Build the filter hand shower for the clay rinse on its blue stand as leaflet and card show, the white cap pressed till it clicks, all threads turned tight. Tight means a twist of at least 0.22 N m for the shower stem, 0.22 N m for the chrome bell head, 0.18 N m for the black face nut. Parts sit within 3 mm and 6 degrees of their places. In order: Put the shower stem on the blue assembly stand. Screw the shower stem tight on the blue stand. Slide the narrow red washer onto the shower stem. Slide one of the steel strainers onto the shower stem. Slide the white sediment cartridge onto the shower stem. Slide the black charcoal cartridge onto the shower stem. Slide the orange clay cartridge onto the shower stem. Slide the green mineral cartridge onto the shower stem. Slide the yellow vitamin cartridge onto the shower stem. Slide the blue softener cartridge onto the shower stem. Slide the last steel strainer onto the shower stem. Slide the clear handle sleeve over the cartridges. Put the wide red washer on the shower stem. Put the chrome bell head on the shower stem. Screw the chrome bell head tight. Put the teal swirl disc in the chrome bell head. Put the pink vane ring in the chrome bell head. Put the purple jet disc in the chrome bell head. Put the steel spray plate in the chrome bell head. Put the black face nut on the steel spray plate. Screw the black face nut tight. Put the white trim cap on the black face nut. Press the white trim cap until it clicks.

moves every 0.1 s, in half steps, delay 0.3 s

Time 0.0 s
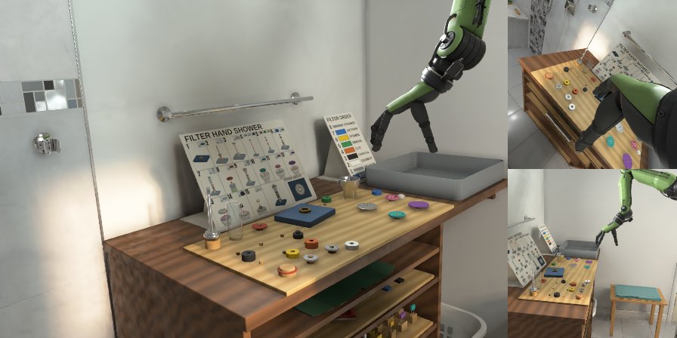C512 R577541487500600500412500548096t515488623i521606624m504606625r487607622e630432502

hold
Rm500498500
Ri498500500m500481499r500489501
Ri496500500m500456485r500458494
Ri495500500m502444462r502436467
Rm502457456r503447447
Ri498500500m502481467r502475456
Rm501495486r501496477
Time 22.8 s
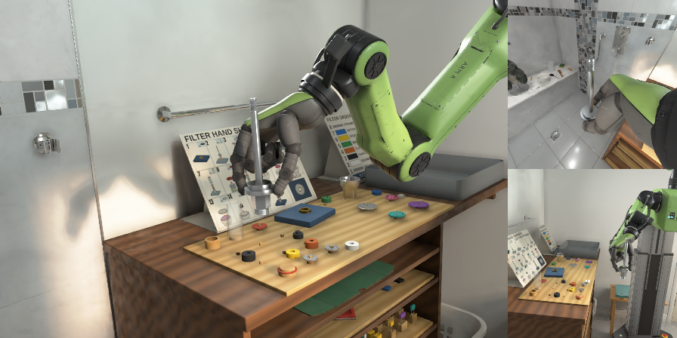C512 R499534397479587455409500542022t515522624i515572625m506545563r490543555e566538458

B500500423
R501498503 B500500423
B500500427
B500500434
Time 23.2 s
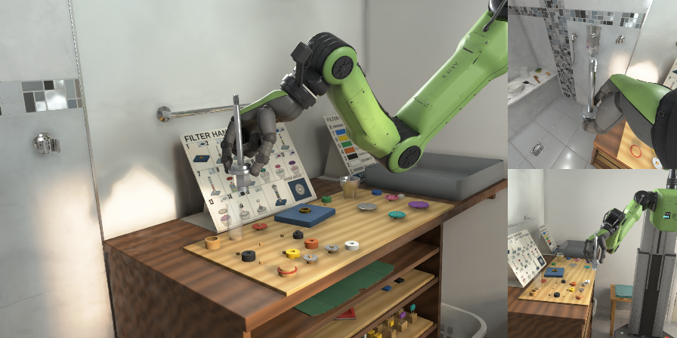C512 R492534430471587460419500559022t515522624i515572625m506545563r490543555e569538477

B500500443
R502498496 B500500454
B500500467
B500500482
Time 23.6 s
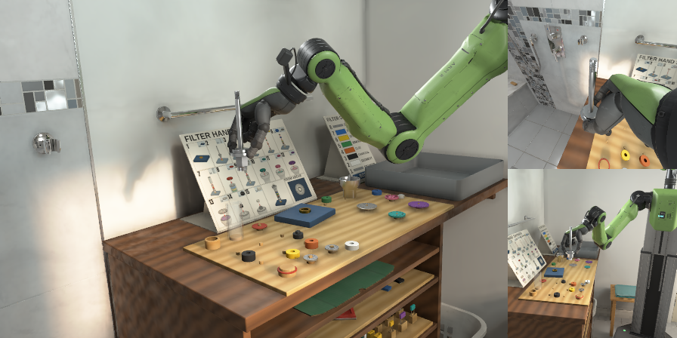C512 R492534464463587466432500573022t515522624i515572625m506545563r490543555e577538498

R499498497
hold
R499500497
hold
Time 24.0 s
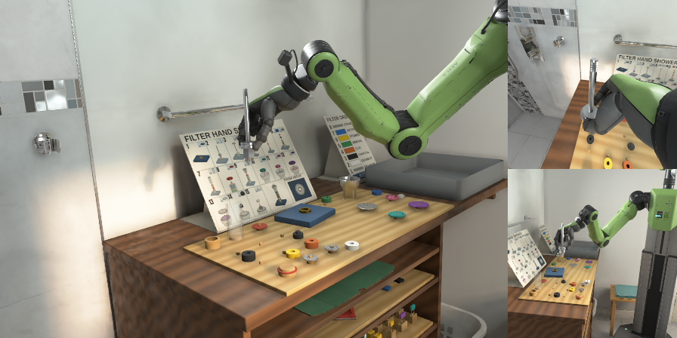C512 R495534486460587471441500581022t515522624i515572625m506545563r490543555e583538507

hold
hold
R510500516500508500500
R523504536500516500500
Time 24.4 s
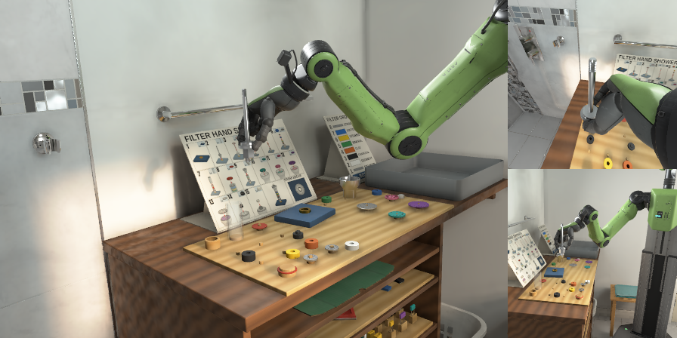C512 R495534486460587471441500581022t515522624i515572625m506545563r490543555e583538506

R538522563500526500500
R547542581500534500500
R553556591500538500500
R554560589500540500500
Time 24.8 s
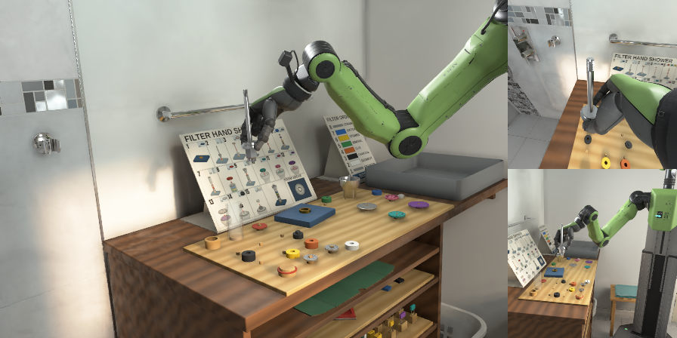C512 R497535489458587473446500584022t515522624i515572625m506545563r490543555e584538509

R554562589500542500500
R554562589501544498500
R553564588501546498500
R551564587500546500500
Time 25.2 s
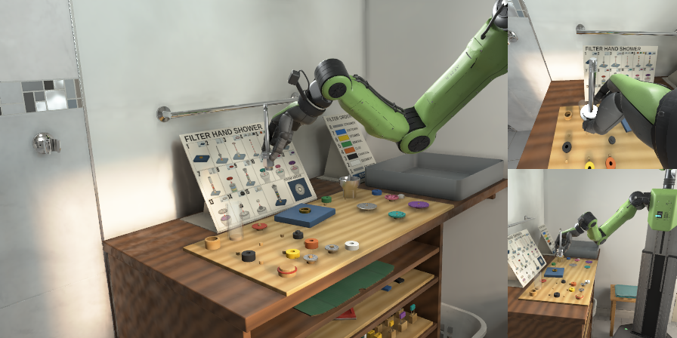C512 R507546507452586484469500595022t515522624i515572625m506545563r490543555e595538525

R548564584500548500500
R546560578501548498500
R543556572501548498500
R539554566500548500500
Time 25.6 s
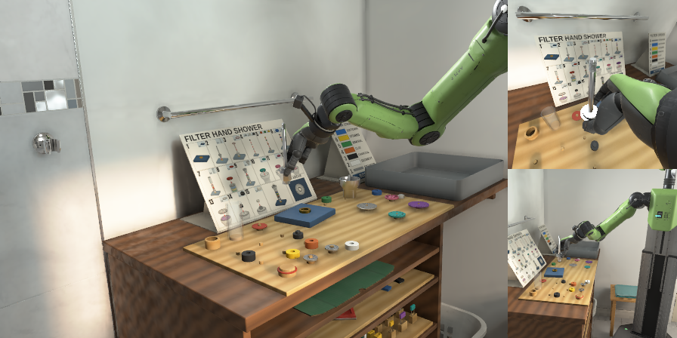C512 R518559526450586500501500600022t515522624i515572625m506545563r490543555e605536535

R535550560500550500500
R532546553500548500500
R526540546501544498500
R522536537501540498500
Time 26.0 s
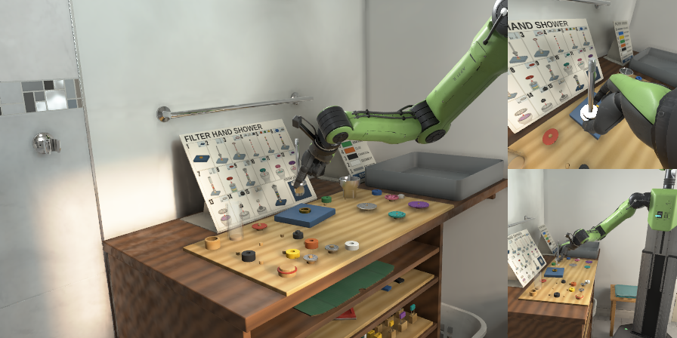C512 R527572542453587517535501594022t515522624i515572625m506545563r490543555e608535537

R515528528500528500500
R512520517500518500500
R507510508
hold
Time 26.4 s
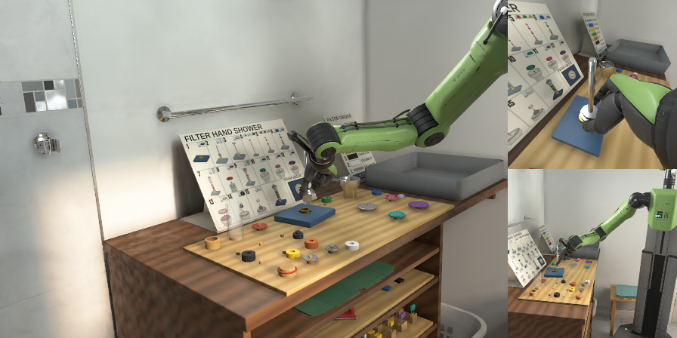C512 R532581553461587531563500578022t515522624i515572625m506545563r490543555e606537534

R500498500500500500500
hold
hold
hold
hold
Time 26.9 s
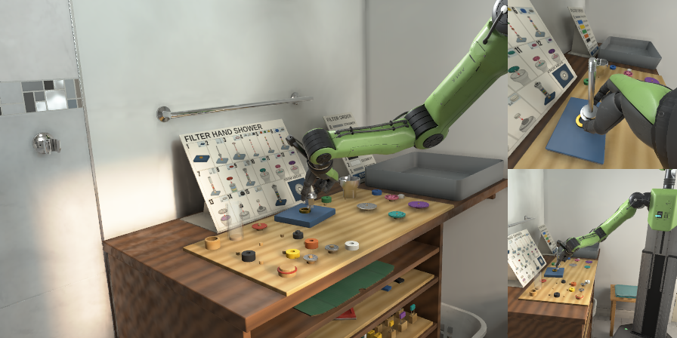C512 R534584556464587534569500572022t515522624i515572625m506545563r490543555e605538533

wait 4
R496500505500498500500
R490500511500496500500
R487502514500492500500
R487502514500490500500
R490504511500490500500
R496506505500492500500
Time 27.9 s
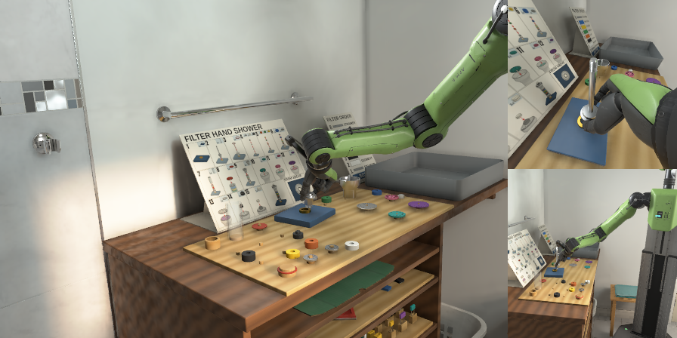C512 R533584557464587534568500573022t515522624i515572625m506545563r490543555e605537533

R499510502499490502500
R502510501499490502500
R502506501500492500500
hold
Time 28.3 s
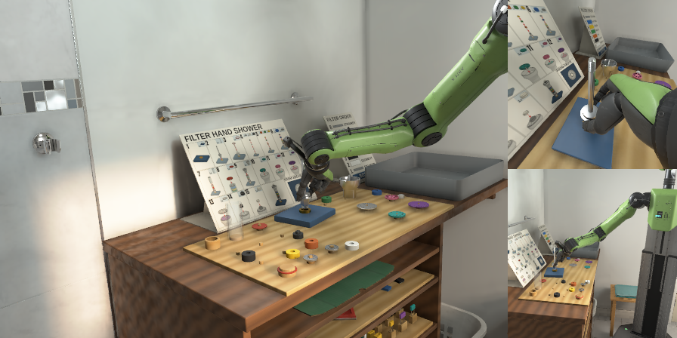C512 R531585559462587531563500577022t515522624i515572625m506545563r490543555e605537534

hold
R500500500498506499500t502524493i503478494
R500500500498514499500t503527492i504474493
R498500499495528496500t503529491i504474492
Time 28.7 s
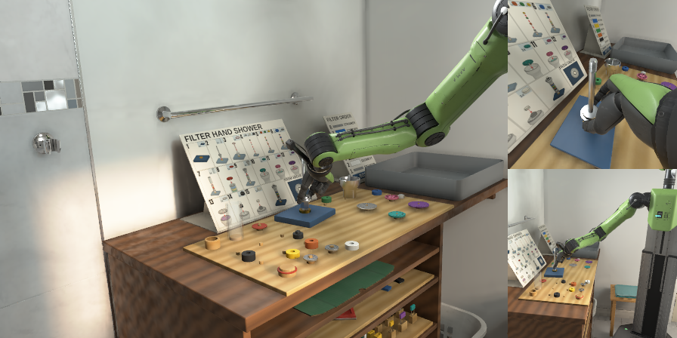C512 R531587559460587529559500581022t515522624i515572625m506545563r490543555e607537535

R496500500493542492500
R495500497493544492500
R496498498494534495500
R498500499497518496500
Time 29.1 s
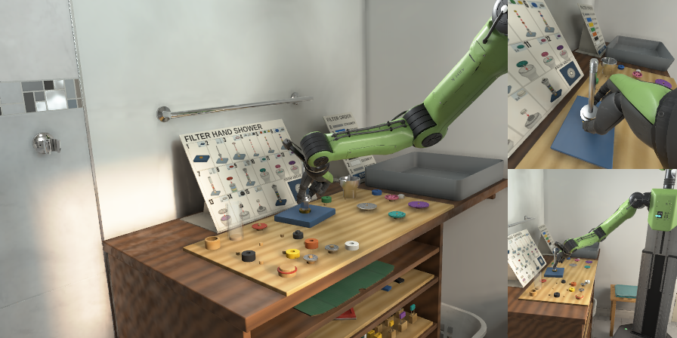C512 R531587559464588532567500574022t515521624i516571625m506545563r490543555e603537532

hold
R502500501500502500500
hold
Rt504521495i502479495
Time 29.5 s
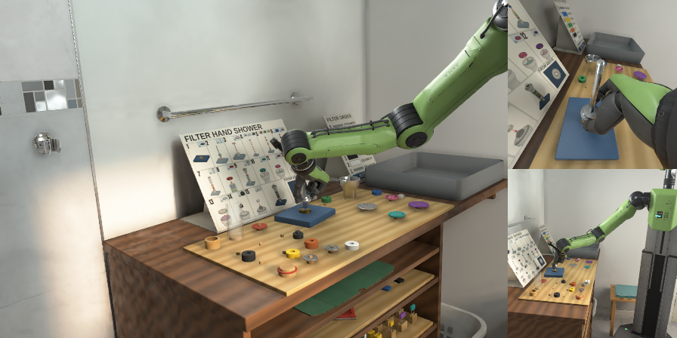C512 R530587559476591535583500556021t514522624i516572625m506545563r490543555e593536526

Rt501507499i500493499
R500500500500498500500t500499500i500501500
R502500501502490501500t499498500i500502500
R502502501503478504500t500497500i501503500
